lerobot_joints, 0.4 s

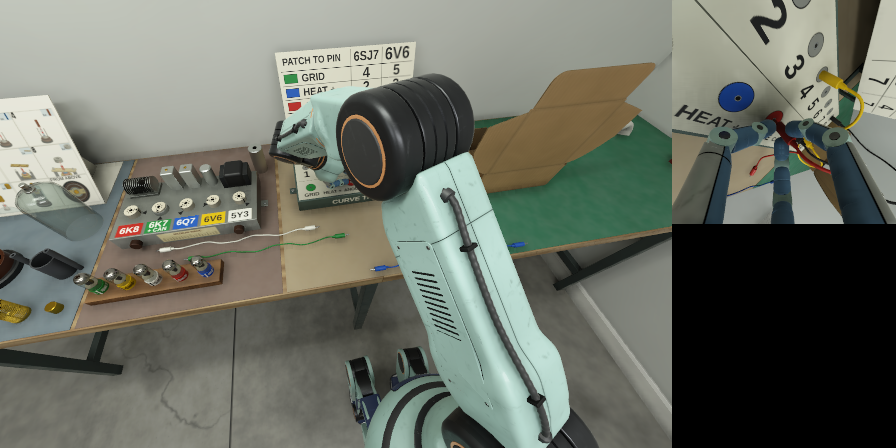R joints -23 37 84 -53 63 122, 569 64 78, 25 -62 -75, 27 -70 67, 13, tips 0 -19 146, 12 4 145, -11 3 144. Torso joints 205. Base. Head -10 56. Camera 46 198 621, 55 -10 -83, -17 -98 0
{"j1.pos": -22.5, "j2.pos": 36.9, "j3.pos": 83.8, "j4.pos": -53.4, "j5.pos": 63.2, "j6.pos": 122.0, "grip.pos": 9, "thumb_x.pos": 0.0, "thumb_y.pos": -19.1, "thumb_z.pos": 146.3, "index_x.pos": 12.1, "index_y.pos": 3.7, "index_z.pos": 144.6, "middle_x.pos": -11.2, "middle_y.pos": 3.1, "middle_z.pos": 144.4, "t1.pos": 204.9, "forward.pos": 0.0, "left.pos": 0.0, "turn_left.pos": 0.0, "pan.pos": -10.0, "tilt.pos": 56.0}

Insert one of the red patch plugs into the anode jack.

{"j1.pos": -22.5, "j2.pos": 37.2, "j3.pos": 83.6, "j4.pos": -53.2, "j5.pos": 63.1, "j6.pos": 123.1, "grip.pos": 0, "thumb_x.pos": 0.0, "thumb_y.pos": -18.9, "thumb_z.pos": 146.7, "index_x.pos": 1.0, "index_y.pos": 2.7, "index_z.pos": 139.6, "middle_x.pos": -0.3, "middle_y.pos": 2.4, "middle_z.pos": 139.5, "t1.pos": 204.8, "forward.pos": -0.1, "left.pos": -0.1, "turn_left.pos": 0.0, "pan.pos": -9.9, "tilt.pos": 56.0}
